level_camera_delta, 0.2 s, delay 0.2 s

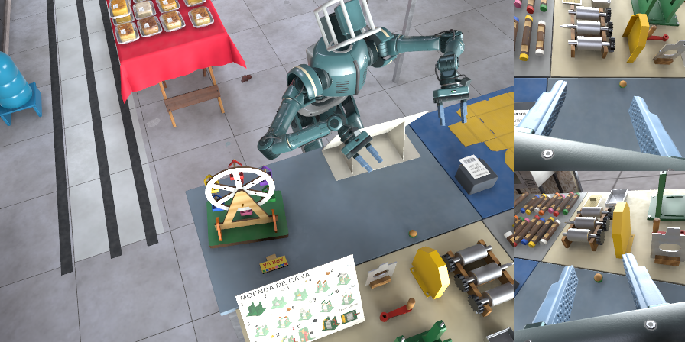R 320 1290 990, 61 42 -67, -74 -1 -67, 50. L 613 1207 1105, 7 68 -73, -100 0 -9, 68. Base. Camera 1631, -7 79 61, 100 9 0

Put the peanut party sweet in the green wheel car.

R520545486500492501500 L500500500 B500500500
